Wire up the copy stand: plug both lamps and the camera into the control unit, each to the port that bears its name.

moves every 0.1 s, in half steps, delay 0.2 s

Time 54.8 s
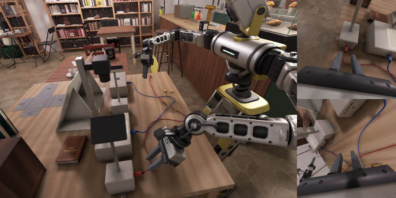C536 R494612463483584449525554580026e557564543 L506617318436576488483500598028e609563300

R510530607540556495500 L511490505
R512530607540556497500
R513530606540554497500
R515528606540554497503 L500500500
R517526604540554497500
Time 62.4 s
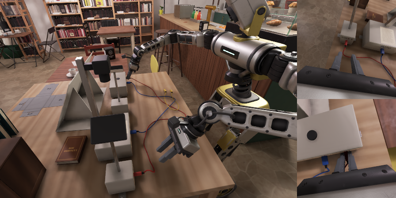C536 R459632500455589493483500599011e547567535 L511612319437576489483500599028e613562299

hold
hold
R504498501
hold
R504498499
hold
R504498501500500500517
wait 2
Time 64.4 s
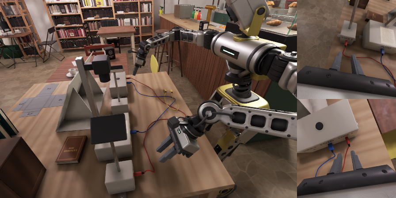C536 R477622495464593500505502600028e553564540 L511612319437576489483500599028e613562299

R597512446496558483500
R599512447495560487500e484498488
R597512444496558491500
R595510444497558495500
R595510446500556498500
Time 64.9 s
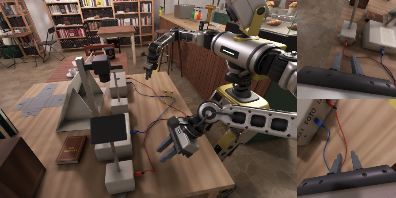C536 R504625481481598511556502583028e549564537 L511612319436576489483500599028e613562299

R592508447504554501500
R592508449506554501500
R587508454510554502500
R579508459512552503500e446516430
R561506467510542502500e456504441
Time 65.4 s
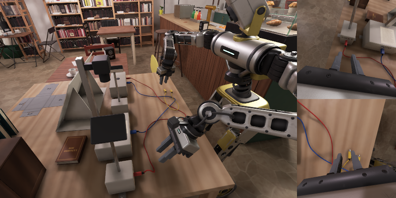C536 R529627467488597523590500544028e538569526 L511612319437576489483500599028e613562299

R540502476506528501500e470492454
R521502488502514500500
hold
R502500500
hold
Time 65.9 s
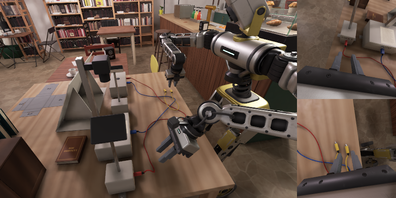C536 R539628461493595530597500523028e531568515 L511612320437576489483500599028e613562299

hold
hold
R498518508
R496538516
R498544516
R499542512
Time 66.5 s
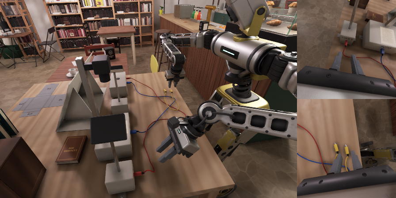C536 R538632463493595530597500523028e532570517 L511612319437576489483500599028e613562299

R498538508
R499532504
R500518500
hold
hold
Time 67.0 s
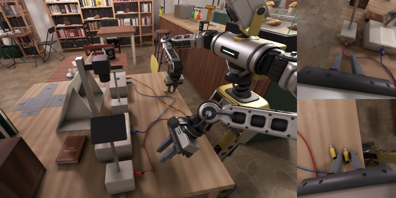C536 R538641465493595530597500523027e533574518 L511612319437576489483500599028e613562299

R500502498498500500473
hold
R500502500500500500500
hold
hold
hold
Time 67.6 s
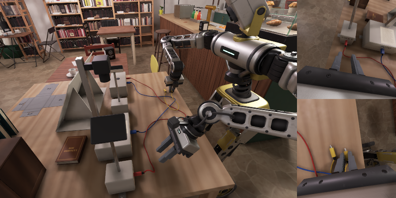C536 R538641465493595530597500523011e533574518 L511612319437576489483500599028e613562299

R500480500
R498456500500498500500
R489438493500494500500
R477434484500488500500
R454452469500468500500
R433476454500448500500
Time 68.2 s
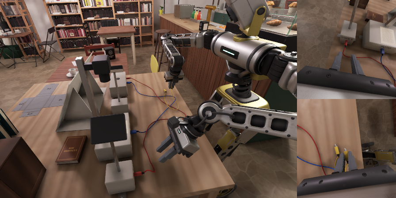C536 R536629463491595529596500528011e533569518 L511612320437576489483500599028e613562299

R420492445500438500500e478482460
R415498441500434502500
R414500439500434502500
R414500439500436500500
R414502439500436500500
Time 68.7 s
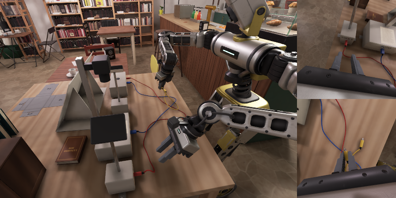C536 R515626448477595520566500575011e527564509 L511612320437576489483500599028e613562299

R416502437500434502500
R416500437498434501500
R417500440498436500500
R428500446500442502500
R441500454500452502500
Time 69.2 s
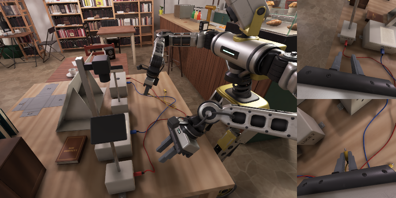C536 R491626432470595504511500599011e524564499 L511612319437576489483500599028e613562299

R458500468498468501500
R475502482498480500500
R490500491
hold
R500500500
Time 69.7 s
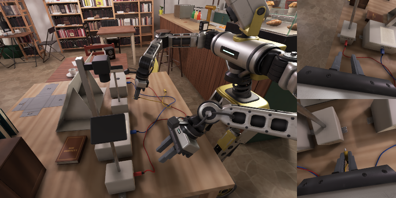C536 R481626424470595495483500599011e522564494 L511612320437576489483500599028e613562299

hold
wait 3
R500512484
R500524465500498500500
R498530456
R491526459
